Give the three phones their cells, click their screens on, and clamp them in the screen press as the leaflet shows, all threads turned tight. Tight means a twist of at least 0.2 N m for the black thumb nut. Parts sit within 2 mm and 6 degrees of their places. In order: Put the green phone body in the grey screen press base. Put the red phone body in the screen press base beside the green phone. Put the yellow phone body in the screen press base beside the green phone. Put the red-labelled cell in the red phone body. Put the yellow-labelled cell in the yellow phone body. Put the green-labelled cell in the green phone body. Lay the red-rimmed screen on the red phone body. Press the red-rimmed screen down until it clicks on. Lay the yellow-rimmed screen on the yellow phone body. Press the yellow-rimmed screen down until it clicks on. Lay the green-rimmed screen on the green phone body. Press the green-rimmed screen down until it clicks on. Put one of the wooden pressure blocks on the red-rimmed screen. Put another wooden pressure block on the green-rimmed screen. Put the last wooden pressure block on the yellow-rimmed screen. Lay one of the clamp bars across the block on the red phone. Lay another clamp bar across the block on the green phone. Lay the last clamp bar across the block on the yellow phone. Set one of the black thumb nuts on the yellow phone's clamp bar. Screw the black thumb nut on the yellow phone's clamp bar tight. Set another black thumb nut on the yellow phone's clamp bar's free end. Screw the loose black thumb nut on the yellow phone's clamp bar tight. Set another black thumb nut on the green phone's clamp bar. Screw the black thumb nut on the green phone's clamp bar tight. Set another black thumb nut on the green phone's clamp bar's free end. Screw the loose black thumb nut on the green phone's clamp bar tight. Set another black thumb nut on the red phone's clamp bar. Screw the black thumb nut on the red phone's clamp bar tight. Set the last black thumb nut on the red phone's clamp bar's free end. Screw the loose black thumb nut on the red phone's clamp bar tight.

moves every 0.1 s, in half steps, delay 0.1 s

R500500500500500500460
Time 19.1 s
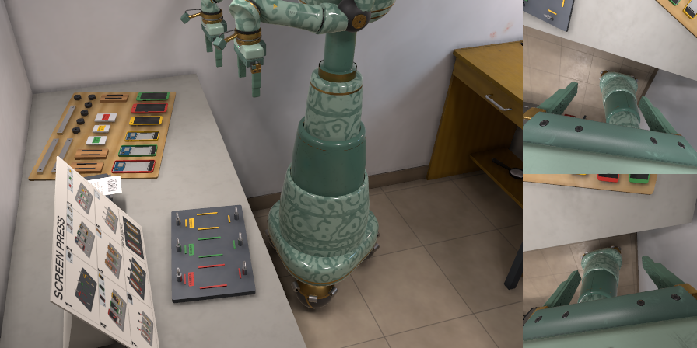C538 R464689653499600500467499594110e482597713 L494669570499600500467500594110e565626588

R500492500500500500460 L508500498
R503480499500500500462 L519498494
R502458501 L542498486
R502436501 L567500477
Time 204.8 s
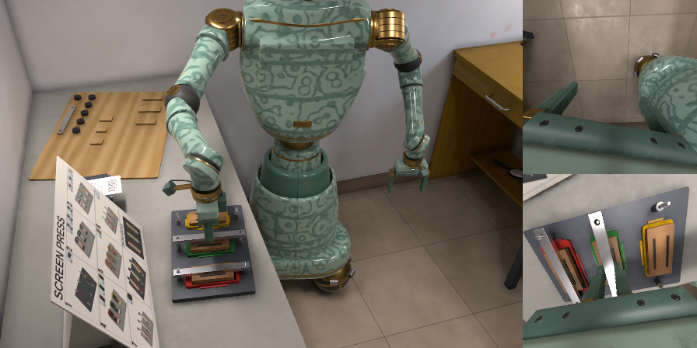C538 R471723477498600499487501599017e452670548 L637807621500600499400499499110e632699671

hold
R499498502
hold
hold
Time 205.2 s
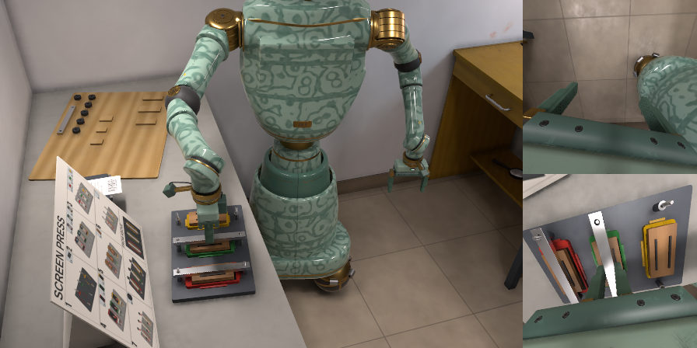C538 R471724477498600499487501599017e452670548 L637807621499600499400499499110e632699671

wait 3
R499500502
R499504502
R499508502
R502510501
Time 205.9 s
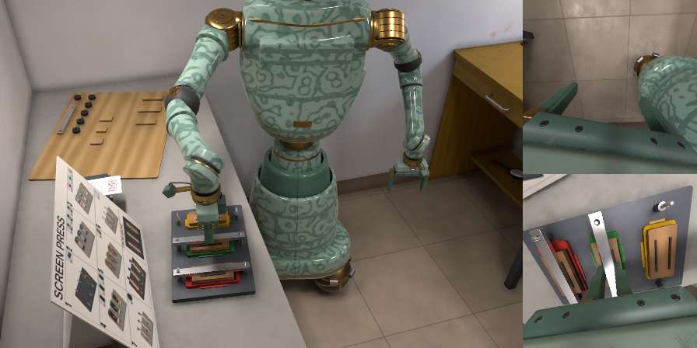C538 R471725478498600499487501599017e452671548 L637807621500600499400499499110e632699671

R502510501
hold
hold
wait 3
R497502501502500501510
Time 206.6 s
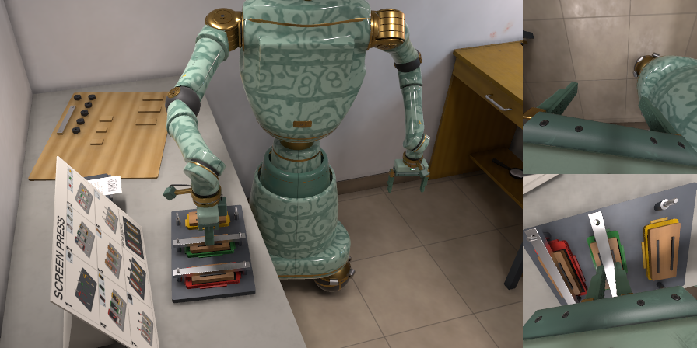C538 R471726478498600499487501599017e452671548 L637807621500600499400499499110e632699671

R499502502502500501507
hold
hold
hold
hold
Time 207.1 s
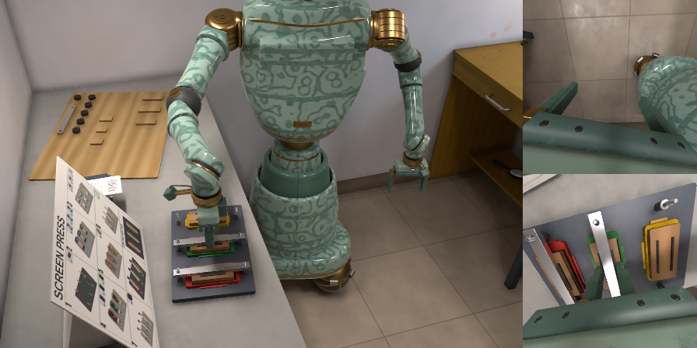C538 R471726478498600500487500599024e453671548 L637807621500600499400499499110e632699671

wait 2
R497484501500500500503
R493470505500498500500
R475460521500492500500
R452458542500486500500
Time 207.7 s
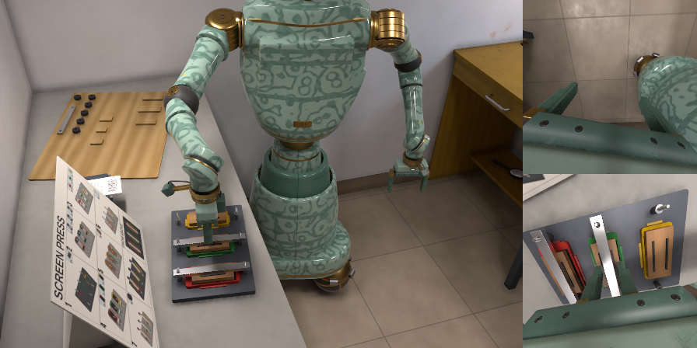C538 R469721479498600499484500599027e448670549 L637807621499600499400499499110e632699671

R424464564500478500500
R405472578500472500500
R397480585501468498500
R398486588503464499500
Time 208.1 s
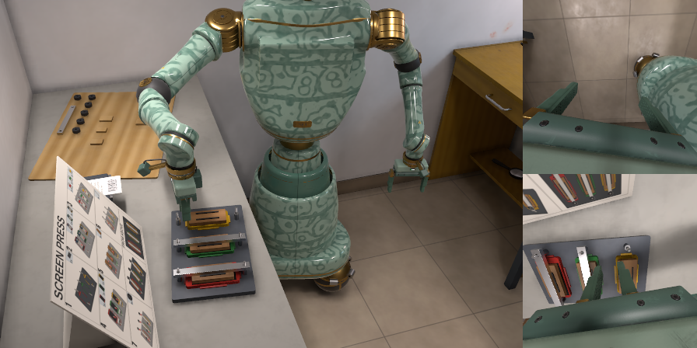C538 R453715492498600498469501595027e432670558 L637807621499600499400499499110e632699671

R398490588503460499500e417498589
R398492588503456499500e426496594
R396494587503456499500
R396496587503454499500
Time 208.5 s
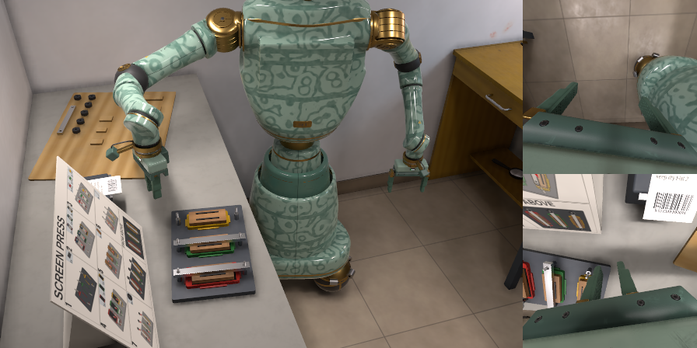C538 R432714510499600498443501582027e413669577 L637807621499600499400499499110e632699671

R398496588503452499500
R398498588501452498500
R398498586501452498500
R399500584502452501500
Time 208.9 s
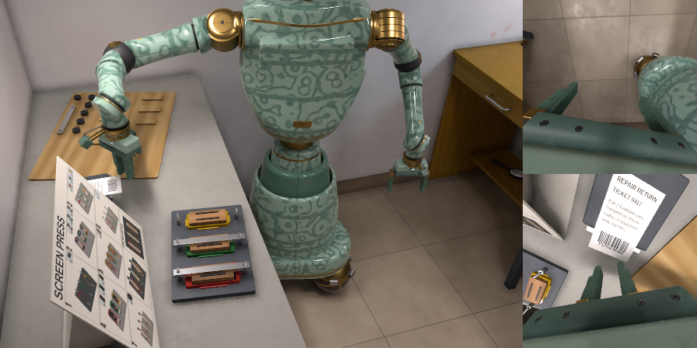C538 R407713530500600498416501554027e400659603 L637807621500600499400499499110e632699671

R399500584502452501500
R399502584500454500500
R399502584500454500500
R398504583502454501500
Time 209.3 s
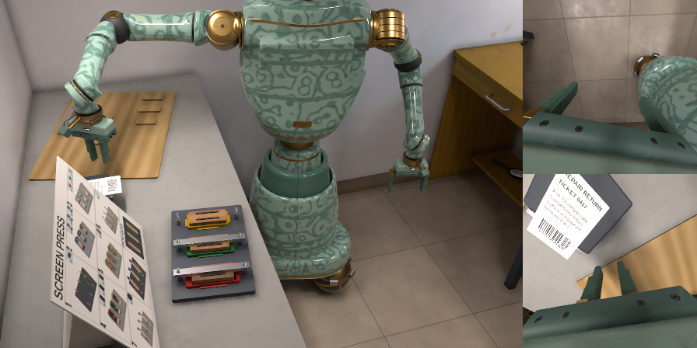C538 R388714546500600499404500527027e398646615 L637807621500600499400499499110e632699671

R397506585502456501500
R397510585500460500500e503482531
R399514584500462500500
R400518582500466500500
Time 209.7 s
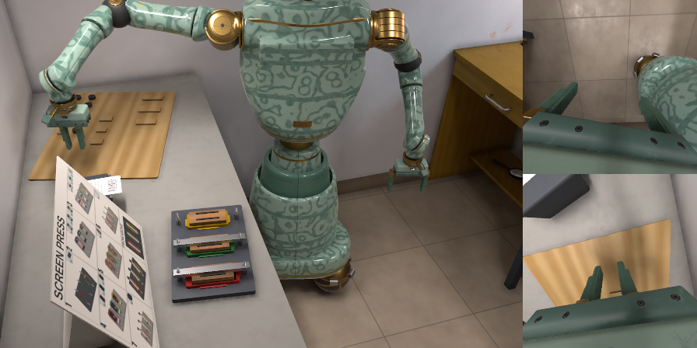C538 R366715564500600499400500496027e399637624 L637807621499600499400499499110e632699671

R409526576502470501500
R422534564502476501500
R449536543502484501500
R474532522501490503500
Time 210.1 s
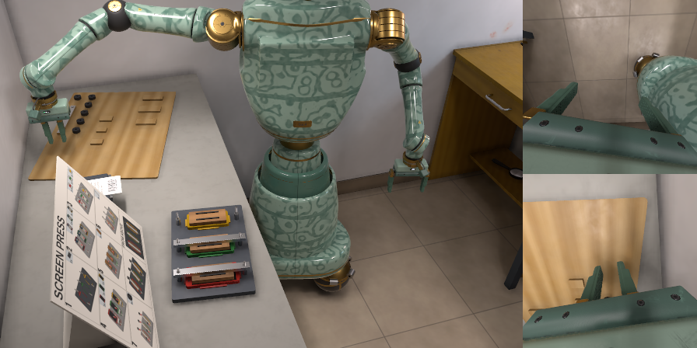C538 R346722580501600500403501476027e398642623 L637807621500600499400500499110e632699671

R492520507
hold
R501500498500500500500
hold
hold
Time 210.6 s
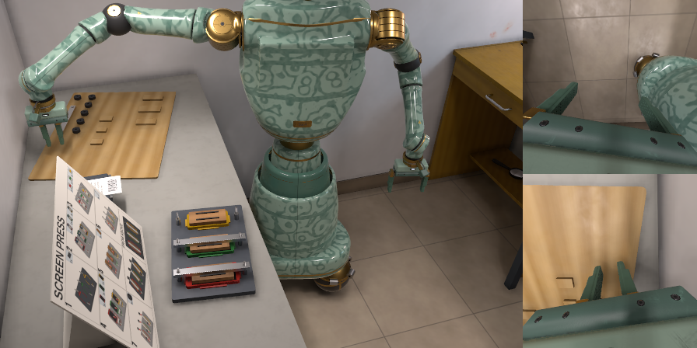C538 R345725580500600500403500474027e398643623 L637807621500600499400500499110e632699671

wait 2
B500500495
B500501482
B499502463
B499503448
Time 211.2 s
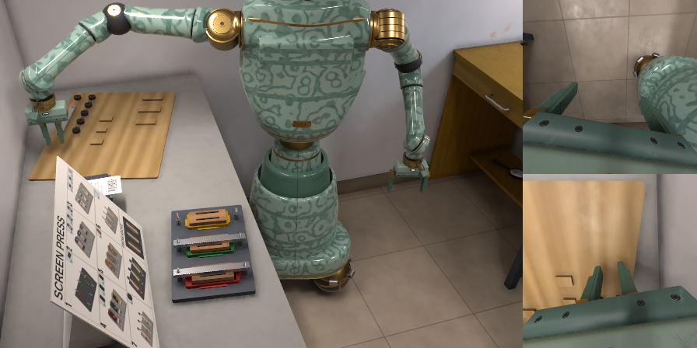C538 R344725587500600500403500477027e397643630 L636807618499600499400500502110e634699666

B499503440
B499503441
B499502449
B499501464
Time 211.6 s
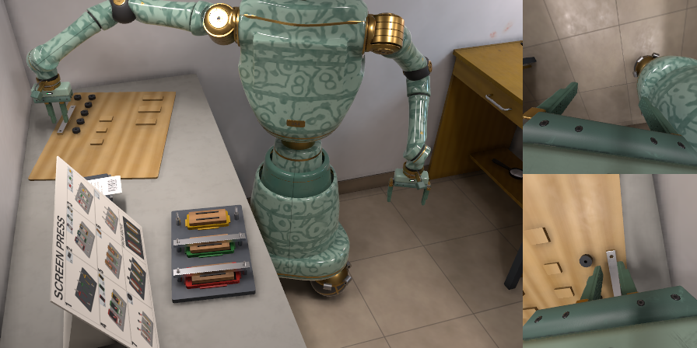C538 R339725617500600500400500492027e398643649 L633807603499600499402500517110e637699653

B500501483
hold
hold
hold
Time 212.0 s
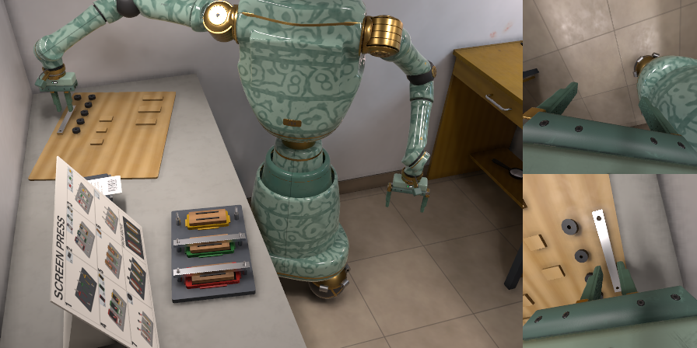C538 R338725630500600500400500499027e399643658 L630807597499600499403500524110e638699647

hold
hold
hold
R499506497
R496516495500498500500
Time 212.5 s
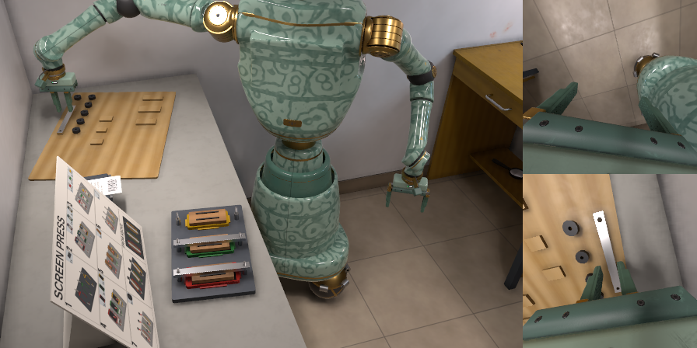C538 R338725630500600500400500499027e399643658 L631807597499600499403499524110e638699647

R497530496
R498536499
R500532500
R499520502
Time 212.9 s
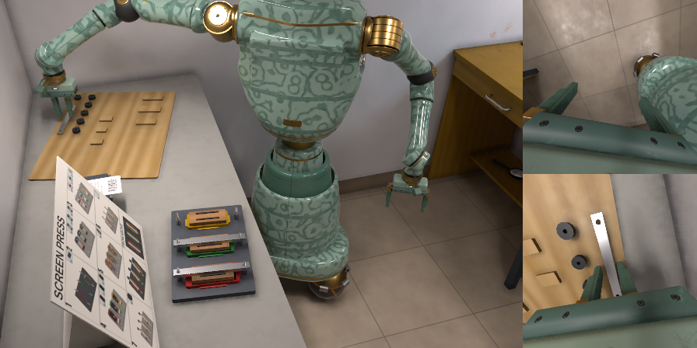C538 R337731629500600500400500498027e398647655 L631807597499600499403500524110e638699647

hold
R502502501
hold
R499500502500500500485
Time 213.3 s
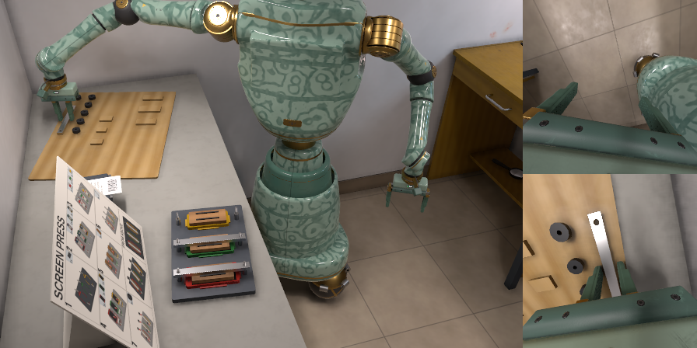C538 R337733629500600500400500498027e398647655 L631807597499600499403500524110e638699647

hold
R500500500
hold
R500496500500500500493
R500490500
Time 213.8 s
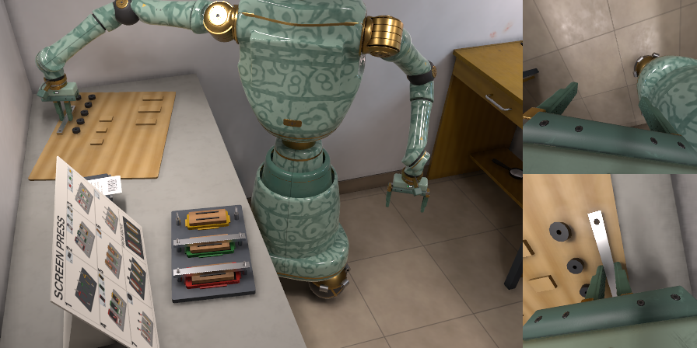C538 R337733629500600500400500498017e398647655 L631807597499600499403500524110e638699647

R500484500500500500504
R502480501
R502484501
R500492500
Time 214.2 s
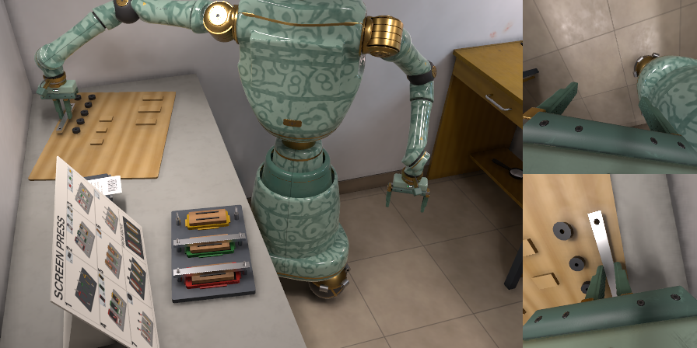C538 R337731629500600500400500498017e398646655 L631807597499600499403500524110e638699647

hold
hold
hold
R504484497
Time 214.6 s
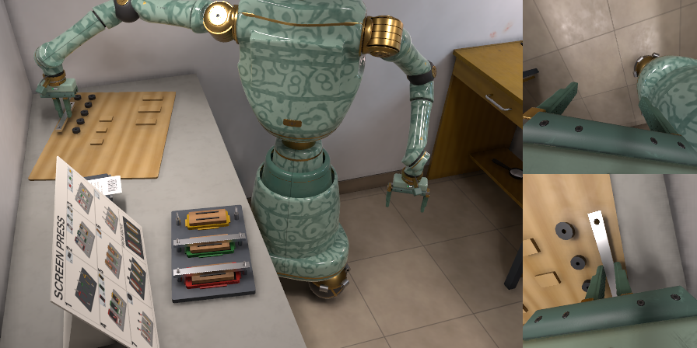C538 R337730629500600500400500498017e398646656 L631807597499600499403500524110e638699647

R509468491500504500500
R528452474500508500500
R548444453500512500500
R569446433500518500500
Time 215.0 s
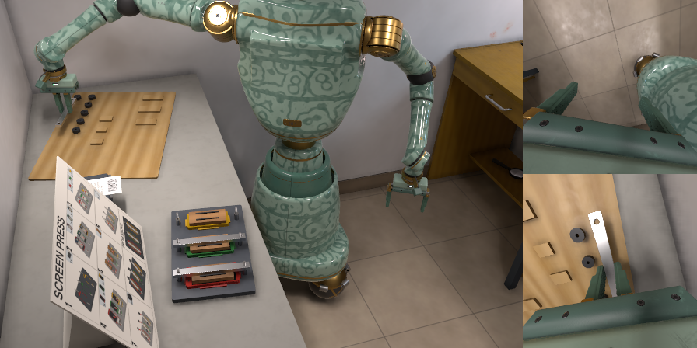C538 R341723626499600500400499502017e400642658 L631807597499600499403500524110e638699647

R583458418500522500500
R592468411501524498500
R592476411499526497500
R593482409499528497500
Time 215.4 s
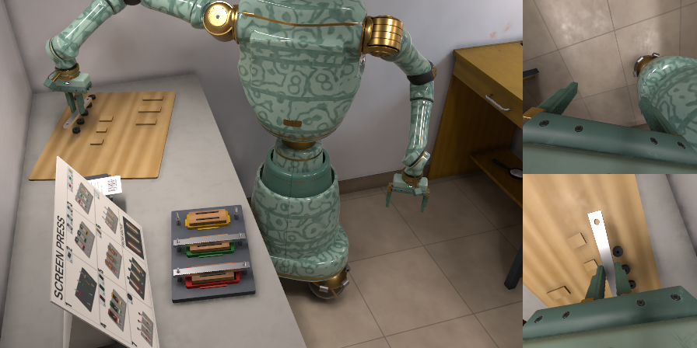C538 R361714606499600501402499521017e402633661 L631807597499600499403500524110e638699647

R593486409499530497500
R593490409498532499500e486528472
R594492408498534499500e482546465
R593494409500534500500e480568457
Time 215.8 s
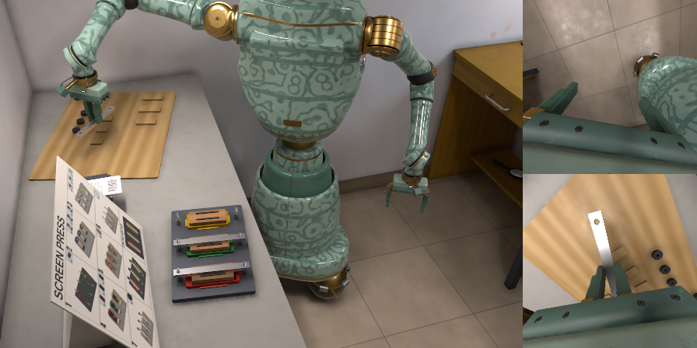C538 R381711587499600500410499543017e399639655 L631807597499600499403500524110e638699647

R592496411500534500500
R590496410498534499500
R590498410498536499500
R591500408500536500500
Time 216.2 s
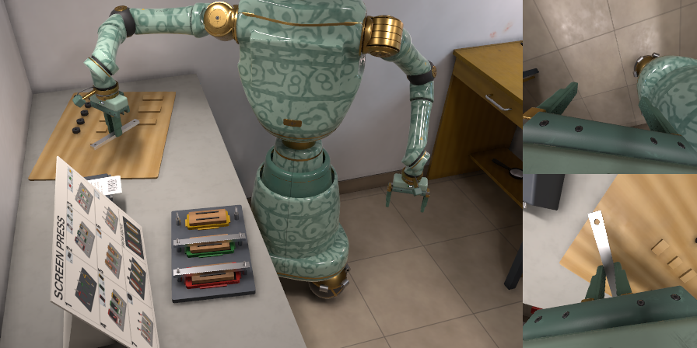C538 R400711568500600500423500564017e396659640 L631807597499600499403500524110e638699647

R591500408500536500500
R590500410500536500500
R590500410498536499500
R592502411498534499500
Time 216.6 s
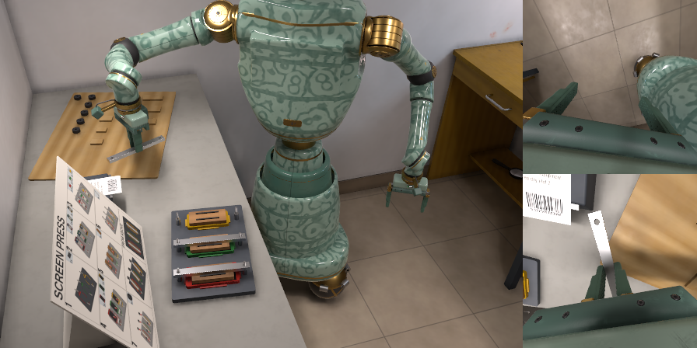C538 R420711548500600500442500582017e401671617 L631807597499600499403500524110e638699647

R592502411497532501500
R592502411499532502500
R592504411498532499500e560508398
R590506410498530499500e569510403
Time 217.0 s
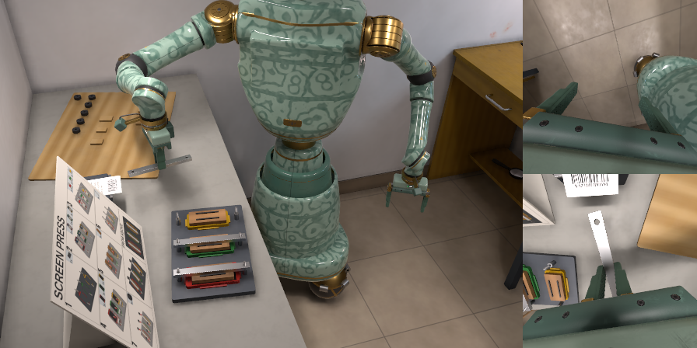C538 R437711532499600500460499592017e408672600 L631807597499600499403500524110e638699647

R590508410498528499500e576506407
R590510410498524499500e585502412
R589514412498522499500e591500420
R578518424498520499500e590502435
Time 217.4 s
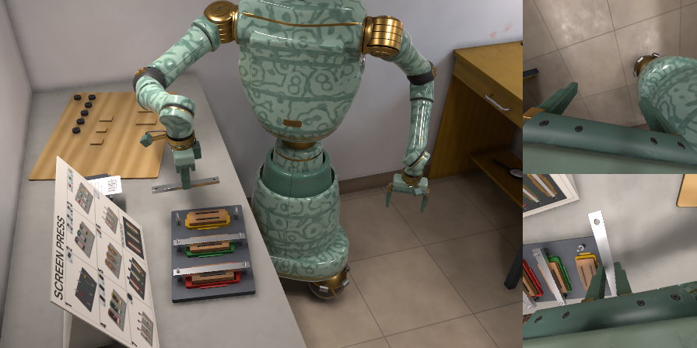C538 R459713510499600500479499598017e430673575 L631807597499600499403500524110e638699647

R563522439498514499500
R539526462498508499500
R519528483498504499500
R503520495
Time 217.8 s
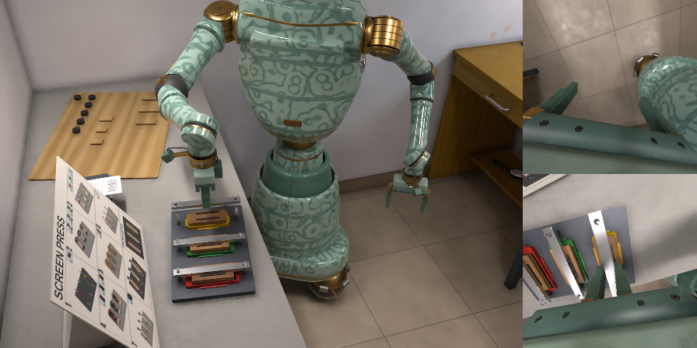C538 R468717501499600500486500599017e442673568 L631807597499600499403499524110e638699647

R498508499498502499500
R499500502
hold
hold
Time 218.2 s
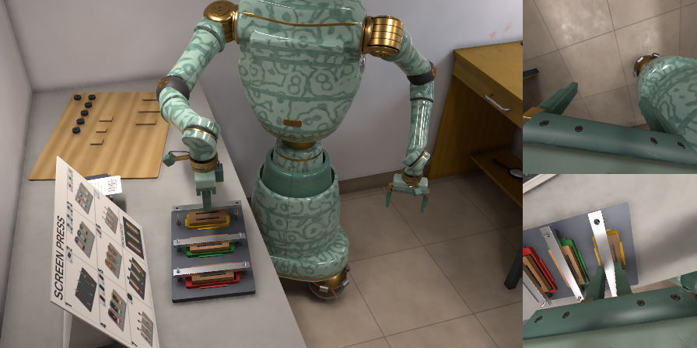C538 R468719501499600499487501599017e443674568 L631807597499600499403499524110e638699647

hold
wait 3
R497506501502500501500
R496512503501500503500
R498516504
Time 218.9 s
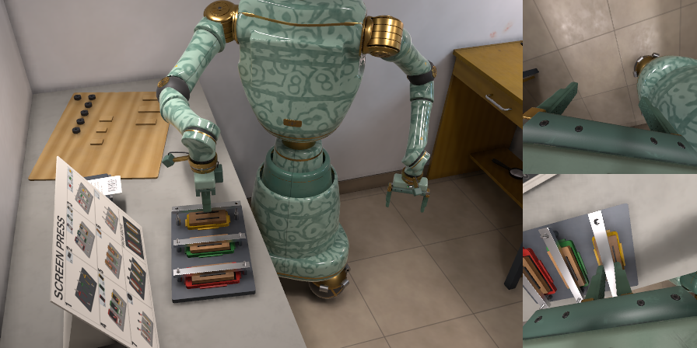C538 R468720501499600500487500599017e443674568 L631807597499600499403499524110e638699647

R499516502
R500514500
R500510500
R500506500
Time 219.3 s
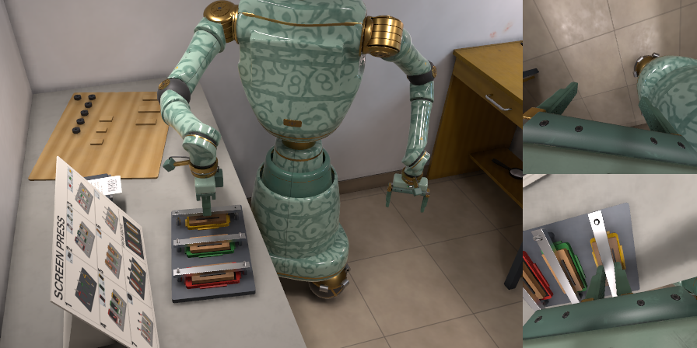C538 R468724501498600500487500599017e443676569 L631807597499600499403499524110e638699647

hold
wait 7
R502502501
R502508501
R501510503
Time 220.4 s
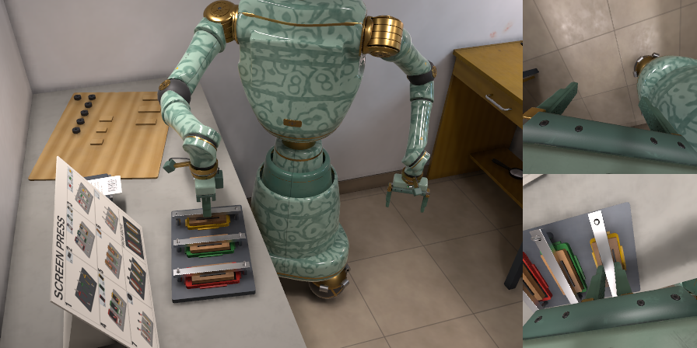C538 R468725501498600500487500599017e444677569 L631807597499600499403499524110e638699647

R499510502
hold
hold
hold
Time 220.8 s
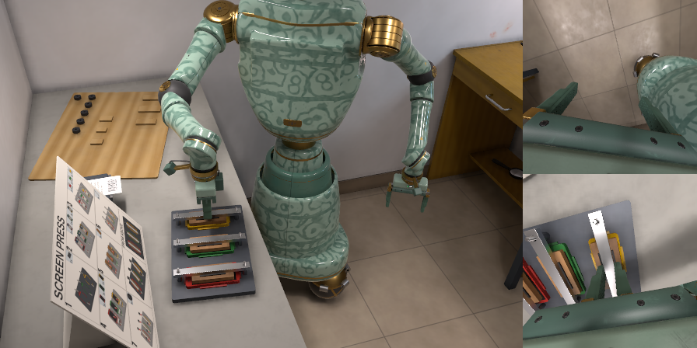C538 R468726501499600500487500599017e443678569 L631807597499600499403499524110e638699647

hold
hold
R500502500501500503510
R500502500501500503507
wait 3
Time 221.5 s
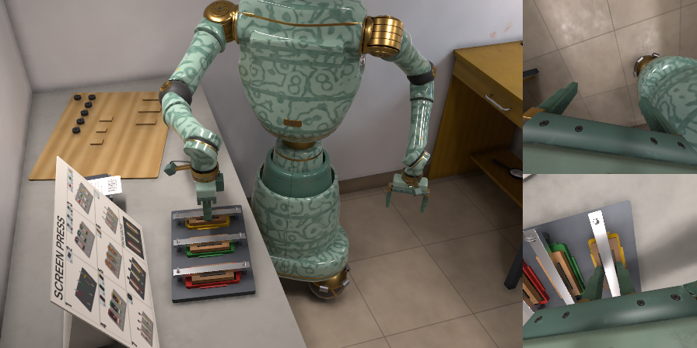C538 R468727501498600500487500599024e444678569 L631807597499600499403499524110e638699647

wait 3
R500484500
R499472502
R492470510
R486476522500498500509
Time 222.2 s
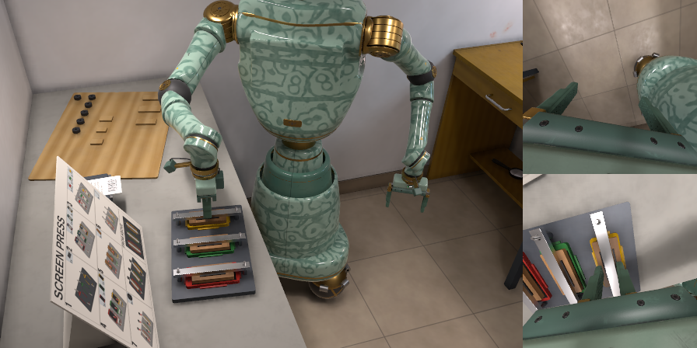C538 R468724501498600500487500599024e443676569 L631807597499600499403499524110e638699647

R470484543
R452494567501496498500
R436498588501492498500
R428498602501490498500
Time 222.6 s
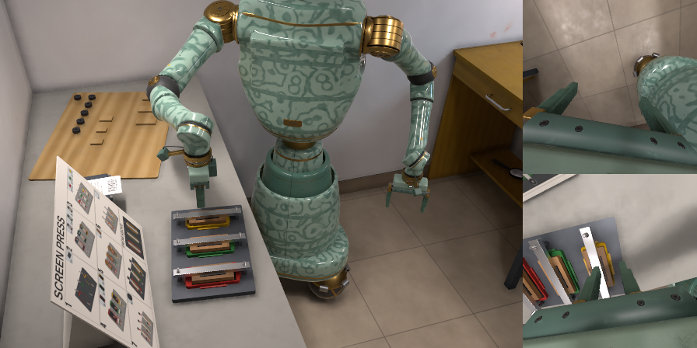C538 R460720512498600499484500599033e427677579 L631807597499600499403499524110e638699647

R425500609503490499500
R425500609503490499500e421502603
R425500609503488499500
R425500609502488501500
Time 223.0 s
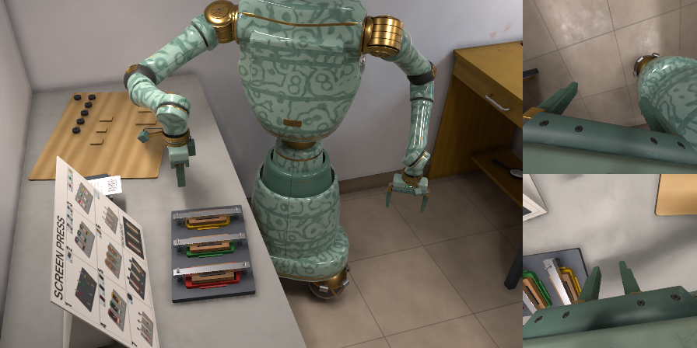C538 R446720531498600499478501598033e413677595 L631807597499600499403499524110e638699647

R425500609503488499500
R425500609503486499500
R423500608503486499500
R425498607501486498500
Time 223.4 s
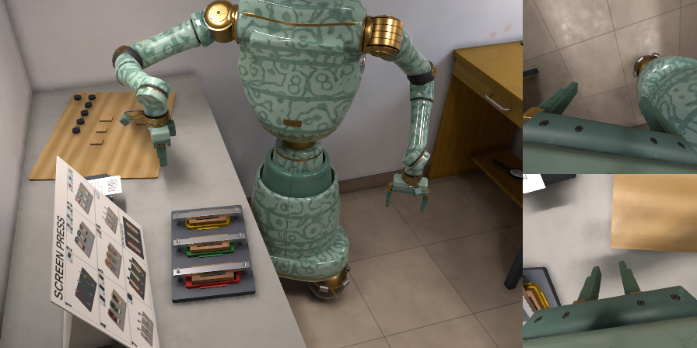C538 R430720554499600499469500595033e401672620 L631807597499600499403499524110e638699647

R425498607501486498500
R425498607503484499500
R424500606502484501500
R425500605500486500500
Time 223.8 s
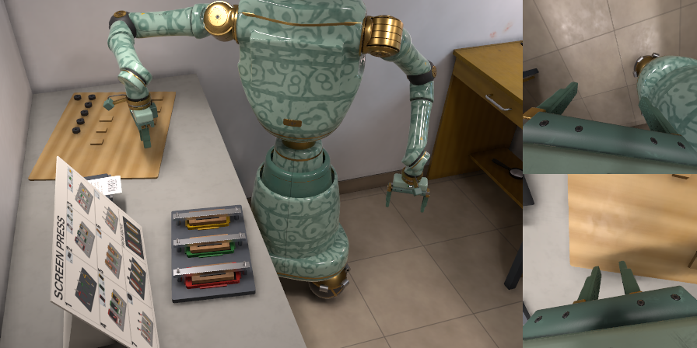C538 R414720577499600499459500591033e396653646 L631807597499600499403499524110e638699647

R425498607501486498500
R424498606501486498500
R425500605500484500500e539440558
R426500603500484500500e537464554
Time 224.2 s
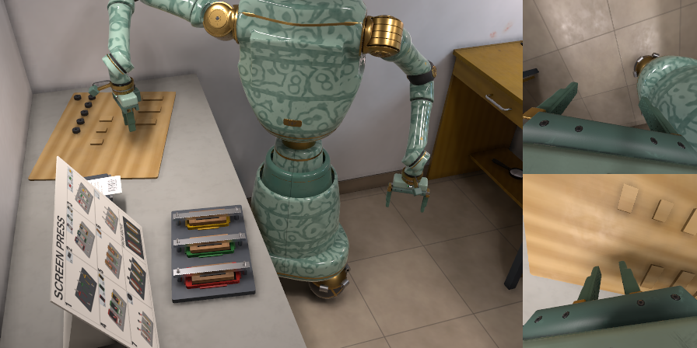C538 R396720602500600500448500585033e405626665 L631807597499600499403499524110e638699647

R426500606500486500500
R426502606500486500500
R426502606502486501500
R425504605502486501500
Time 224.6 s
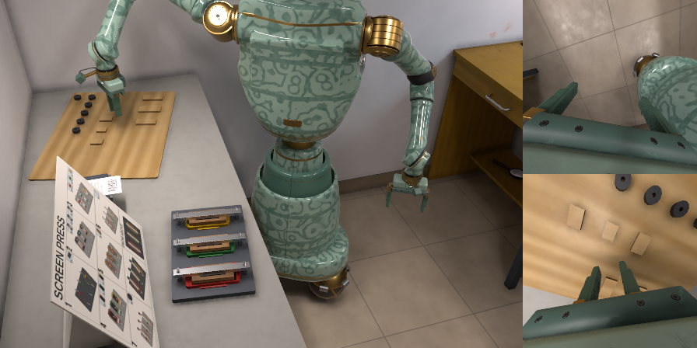C538 R382721622500600499440501580033e411623673 L631807597499600499403499524110e638699647

R425504605502488501500e512520532
R425506605500488500500
R425508605500488500500
R426512603502490501500
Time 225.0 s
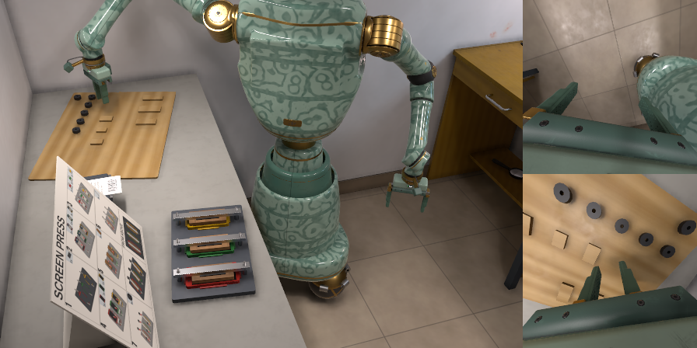C538 R363722647500600499433501574033e414628681 L631807597499600499403499524110e638699647

R434516592502492501500
R445520575502494501500
R464522549502496501500
R481522522502496501500
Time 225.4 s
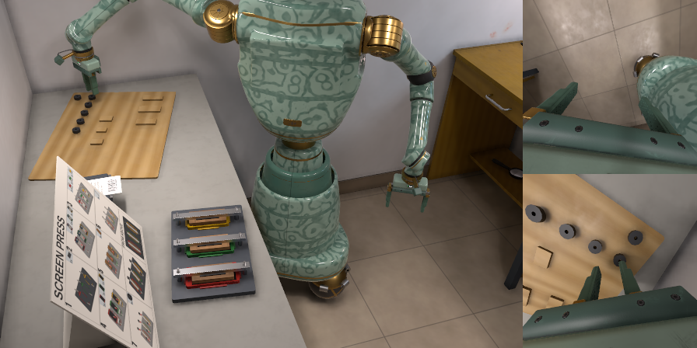C538 R351726665500600499429501571033e411636681 L631807597499600499403499524110e638699647

R494514506
hold
R500500500
hold
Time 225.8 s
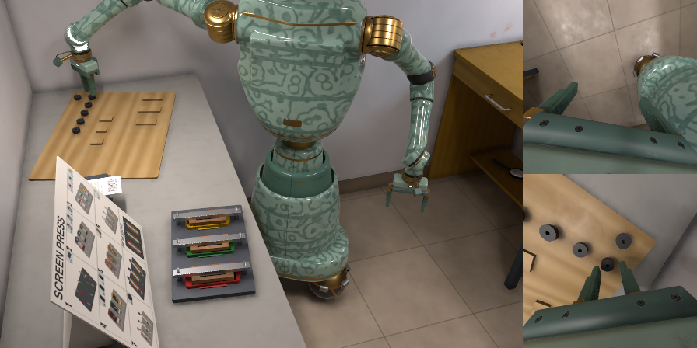C538 R349728667500600500428500570033e411637680 L631807597499600499403500524110e638699647

hold
hold
R503510495
R504520493499498502500
R503524495
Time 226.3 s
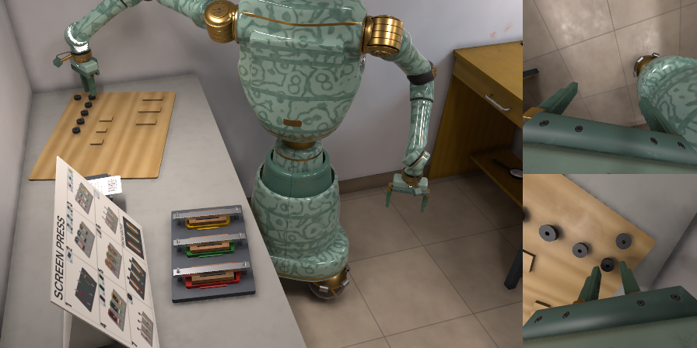C538 R349730666500600500428500570033e410638680 L631807597499600499403499524110e638699647

R501522498
R500514500
hold
hold
